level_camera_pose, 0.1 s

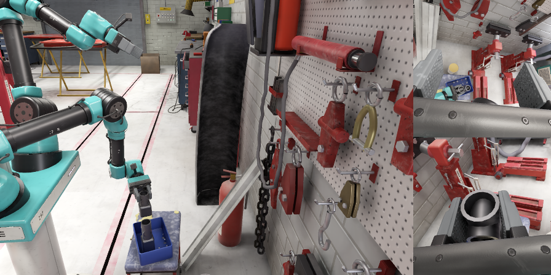R -261 726 1020, 43 21 -88, -90 0 -44, 41. L -279 136 1143, 84 50 -22, -8 -28 -96, 94. Camera 1387, 1 40 92, 100 -1 0
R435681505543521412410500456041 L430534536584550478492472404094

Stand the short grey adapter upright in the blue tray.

R433692506541521411409500458032
